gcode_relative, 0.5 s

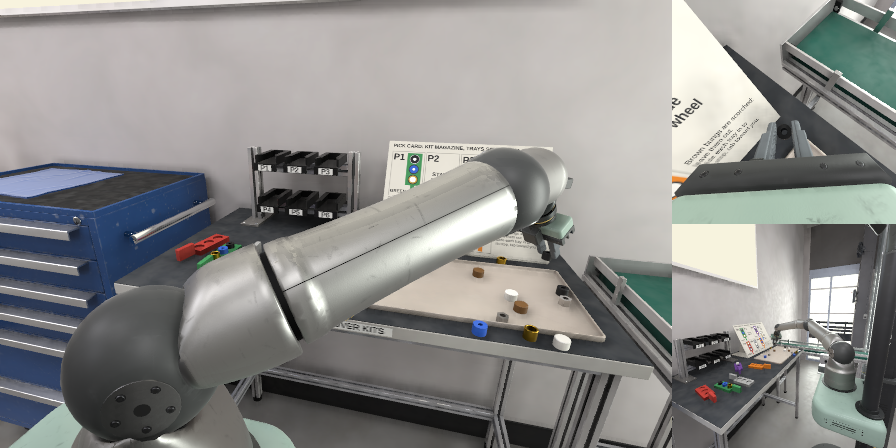R 700 -509 49, 43 -43 -80, -70 -71 0, 21. Base. Camera -149 -199 385, 91 22 -35, 24 -97 1

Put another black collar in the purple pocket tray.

G91 G1 X-0.8 Y13.3 Z17.2 A-0.1 B0.0 C2.5 S0.0
